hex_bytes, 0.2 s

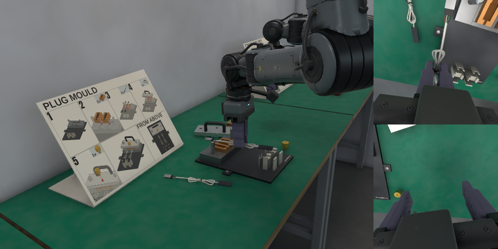R 291 327 1131, 0 100 0, 34 0 94, 92. L 127 377 814, 3 100 -3, 53 1 85, 13. Base. Camera 489, -2 36 93, 100 6 0

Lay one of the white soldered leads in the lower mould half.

80080080080080080005C874A148688107ED892FFF800800800
